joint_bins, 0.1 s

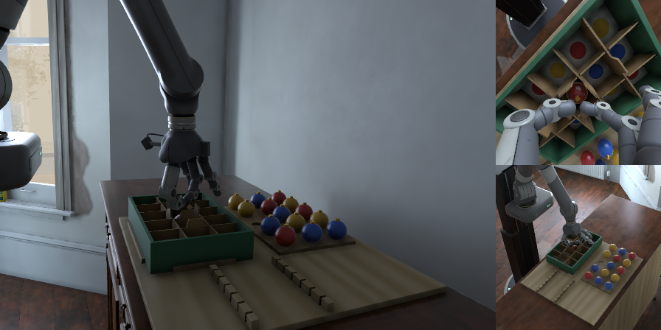R joints 23 21 18 132 -15 30 -52, 461 -28 1038, 5 5 -100, 70 71 7, 5, tips 0 -16 158, 30 110 168, 0 12 160, -30 114 166. Torso joints 904. Base. Camera 261 -821 1277, 40 90 -17, 91 -40 5

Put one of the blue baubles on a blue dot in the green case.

127 126 129 125 128 134 127 22 128 128 128 128 132 125 128 128 128 128 131 125 128 128 128 128
